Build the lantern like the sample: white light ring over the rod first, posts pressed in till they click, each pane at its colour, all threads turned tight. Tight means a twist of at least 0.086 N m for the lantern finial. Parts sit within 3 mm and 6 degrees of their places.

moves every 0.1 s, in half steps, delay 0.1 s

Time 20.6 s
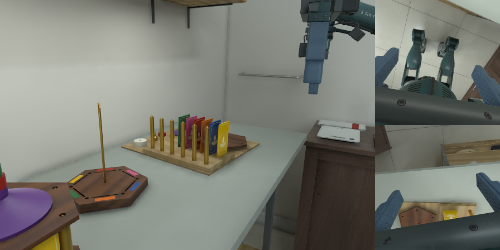C515 R585525436500600499460499409110e657493439 L546510352499600500540501592110e558473281

hold
R500496500 L500496500
R500486500e500486500 L500486500e500486500
R500472500e500470500 L500472500e500470500
R500460500e500460500 L500460500e500460500
R500450500e499456497 L500450500e501458503
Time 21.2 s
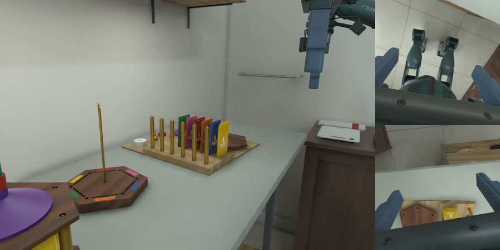C515 R585521436500600499460499409110e657490439 L546505352499600500540501592110e558470281

R500450500e499456497 L500450500e501458503
R500458500e500458500 L500458500e500460500
R500460500e500460500 L500460500e500460500
R500460500e500460500 L500460500e500460500
R500460500e500460500 L500462500e500460500
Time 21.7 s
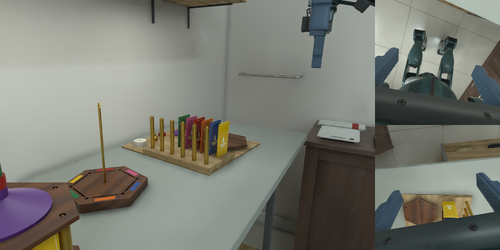C515 R585509436500600499460499409110e656478439 L546493352499600499540501592110e558459281

R500462500e500460500 L500462500e500460500
R500462500e500460500 L500462500e500460500
R500460500e500460500 L500458500e500460500
R500460500e500460500 L500460500e500460500
R500464500e501462503 L500464500e498460499
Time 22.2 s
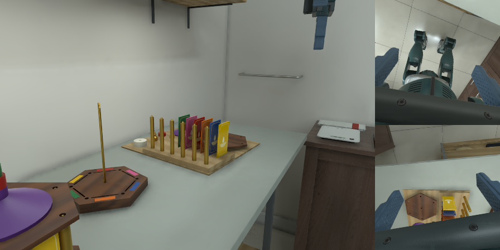C515 R585497436500600499460499409110e656467439 L546481352499600500540501592110e558448281

R500472500e502464505 L500474500e497460496
R500486500e503478504 L500486500e499474497
L500496500
R500500500
hold
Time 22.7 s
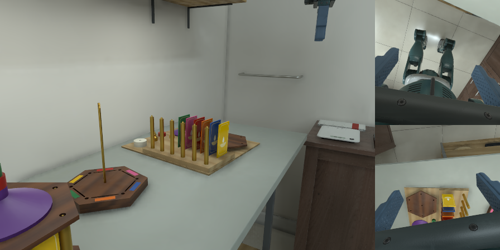C515 R585493436500600499460499409110e657460439 L546477352499600499540501592110e558440281

hold
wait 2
R502500505499504502500
R505500513498512504500
R509498522498520504500
R515498529497526505500
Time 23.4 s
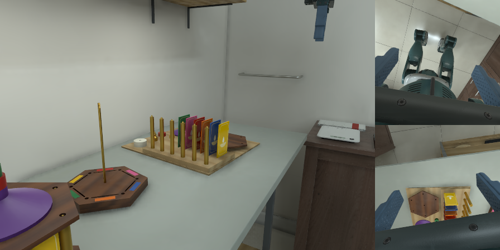C515 R586493438499600498454498411110e658461440 L546477352499600500540501592110e558440281

R519502535496532509500e531518504
R522504542495540511500e536520504
R524506547493546510500e537528507
R526512552490550511500e536536508
R527518555488554512500e538542509
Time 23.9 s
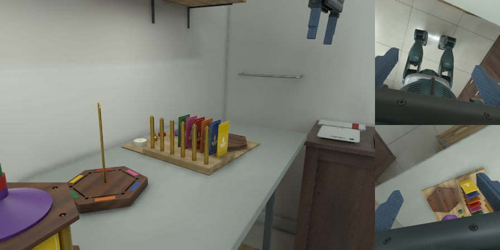C515 R591493447490599496429490430110e666466441 L546477352499600500540501592110e558440281

R527524555486558511500e537548511
R525532554482560509500e533554514
R522540552478560509500e528560516
R514546549476560508500
R505552545473560505500e512564517
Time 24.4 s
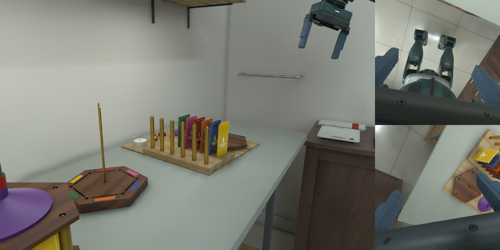C515 R598503463475596488405473486110e675480445 L546477352499600500540501592110e558440281

R495558538471560504500e502564519
R484562530471558501500e492566521
R472562522470554499500e480564524
R460560514469550494500e471560524
R448556506473546492500e460552523
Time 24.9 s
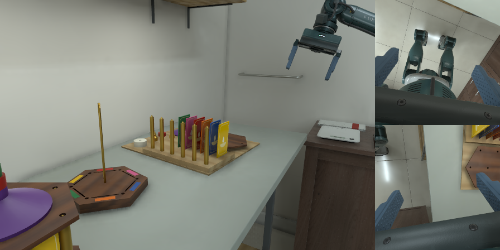C515 R594519472465591478414477545110e675498450 L546476352499600500540501592110e558440281

R440552500476544491500e452546521
R433544492477542489500e447536519 Le499500502
R428536488482538487500e441526521
R422526483485538486500e433516519
R423522481487536485500e436506514 Le498498499
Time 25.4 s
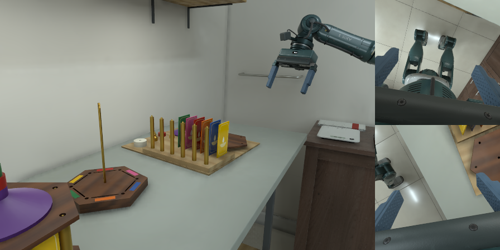C515 R576531471465590473436499577110e661510456 L546476352499600499540501592110e558440281

R429512482493534486500e441496512
R433502481498532486500e442490510
R440498482502528487500e445482505 Le502502501
R444494482505528489500e451480501
R451490486506526492500e456476499
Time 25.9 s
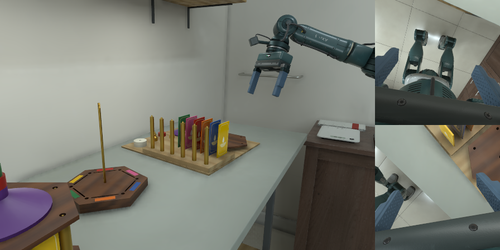C515 R558533466471593480463508592110e644508459 L546477352499600499540501592110e558440281

R457486488505524494500e459474498
R463484493507522495500e469474496
R469486494509520495500e473476496
R475486497508516497500e478478496
R481488498505514498500e482478496
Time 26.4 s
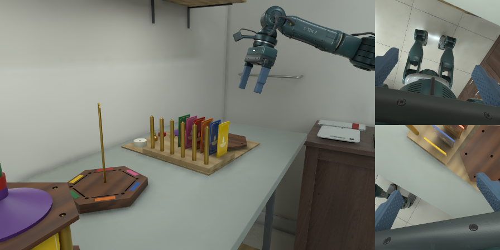C515 R547529463473596493484503599110e634502458 L546476352499600499540501592110e558440281

R487490498505510498500
R492492498503506499500
hold
hold
hold
B500499501
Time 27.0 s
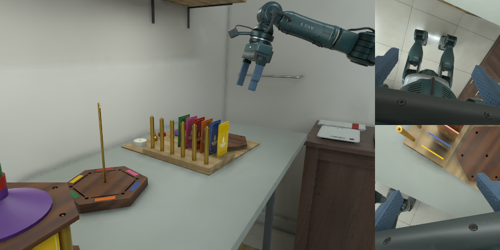C515 R545527463474597497491500600110e630498457 L546477352499600499540501592110e558441281

B500497506
B499493513
B499488520
B499484527
B499481533
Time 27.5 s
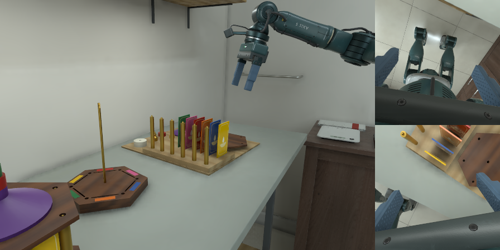C515 R540527462474597496486500599110e627498460 L547476351499600500535501594110e561441281

B498477539
B498474545
B498471550
B499469555
B499466559
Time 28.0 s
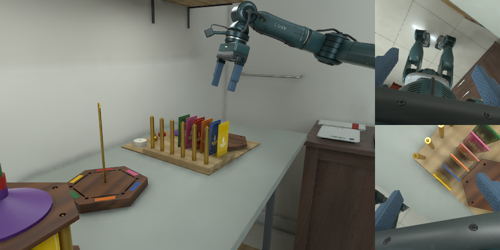C515 R525528458475597492470500595110e611498470 L549476350499600499519501598110e574441282

B498464561
B498463563
B499463565
R498500499 B499462566
B498462566
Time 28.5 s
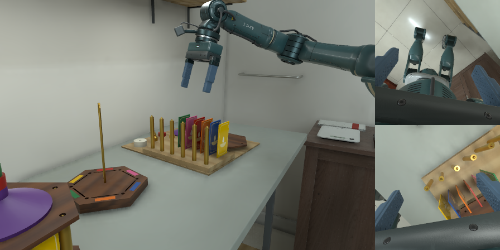C515 R505527449478597487450501587110e585498479 L552476348499600499498501600110e593441289

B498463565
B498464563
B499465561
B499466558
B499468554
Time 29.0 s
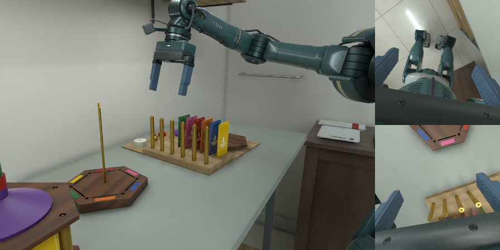C515 R485527432482597481429501570110e556498482 L556476348500600499472501596110e610441299

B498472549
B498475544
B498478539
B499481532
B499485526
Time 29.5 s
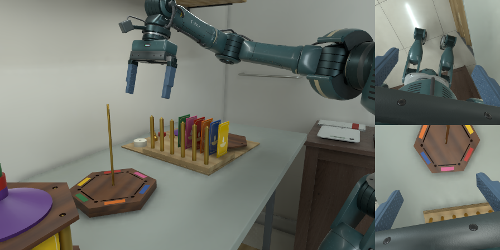C515 R474528418486597478418500557110e535498480 L559477348500600499456501590110e621441310

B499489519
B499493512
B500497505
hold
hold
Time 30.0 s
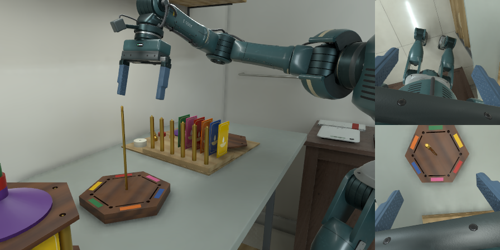C515 R471527414487597478415500553110e527498479 L560476348500600499451501587110e624441315

hold
hold
R487500498500508500460
R474500494500516500460
R459500489500524500460
R449500487500530500460
